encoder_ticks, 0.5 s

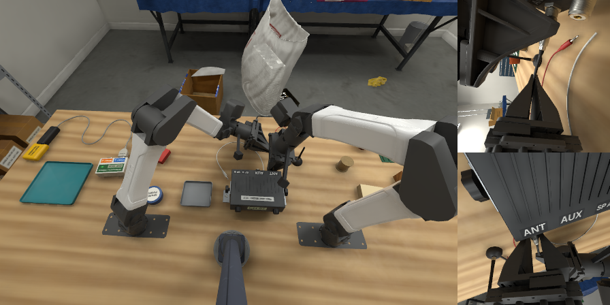R joints 33 -7 127 46 83 35, 251 -124 55, 14 23 -96, 0 97 24, 17. L joints 38 39 107 -24 32 67, 329 -124 54, -17 -94 -29, -3 29 -96, 4. Camera -88 4 634, 57 3 -82, 5 -100 0
2419,1972,3488,2570,2993,2442,17,2485,2494,3268,1771,2418,2808,4

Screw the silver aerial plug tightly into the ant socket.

2595,2167,3285,2801,3286,2592,28,2485,2495,3268,1771,2418,2808,2
